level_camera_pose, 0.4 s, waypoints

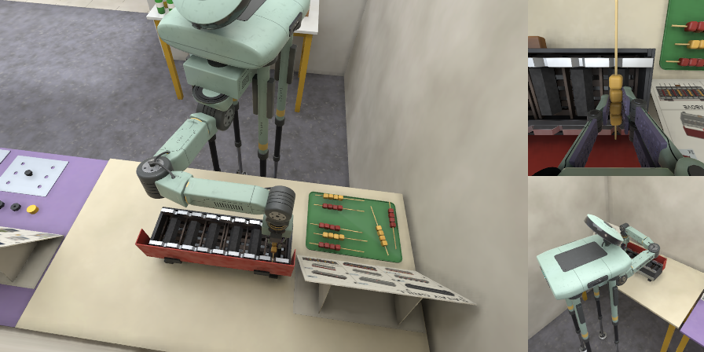R 53 844 323, 0 100 0, 99 0 -14, 18. Base. Camera 985, 2 83 56, 100 -2 0
R513711331500600500599500486018 B500500500

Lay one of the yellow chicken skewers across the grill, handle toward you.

R513714331500600500599500487014
